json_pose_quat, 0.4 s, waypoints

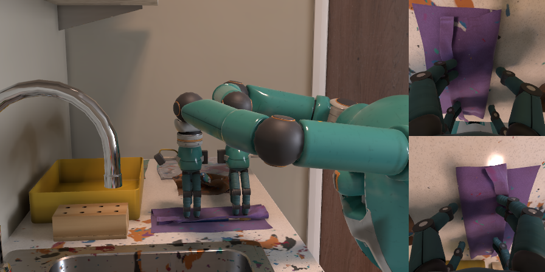R 435 10 28, -1 0 -100, -1 100 0, 69, tips 0 -44 146, 12 43 147, -12 43 147. L 548 10 28, 1 0 -100, 0 -100 0, 70, tips 0 44 145, 12 -43 147, -12 -43 147. Base. Camera 637 1159 412, -11 -98 -18, -99 11 -1
{"right": {"position": [0.435, 0.010, 0.028], "rotation": [0.004, 0.003, -1.000, -0.002], "gripper": 0.069, "thumb": [0.000, -0.044, 0.146], "index": [0.012, 0.043, 0.147], "middle": [-0.012, 0.043, 0.147]}, "left": {"position": [0.548, 0.010, 0.028], "rotation": [0.002, 1.000, -0.001, 0.003], "gripper": 0.070, "thumb": [0.000, 0.044, 0.145], "index": [0.012, -0.043, 0.147], "middle": [-0.012, -0.043, 0.147]}, "base": [0.000, 0.000, 0.000]}

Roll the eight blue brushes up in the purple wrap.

{"right": {"position": [0.434, 0.013, 0.032], "gripper": 0.105, "thumb": [0.000, -0.062, 0.146], "index": [0.012, 0.061, 0.147], "middle": [-0.012, 0.060, 0.147]}, "left": {"position": [0.547, 0.013, 0.031], "gripper": 0.105, "thumb": [0.000, 0.062, 0.145], "index": [0.012, -0.059, 0.147], "middle": [-0.012, -0.060, 0.147]}}
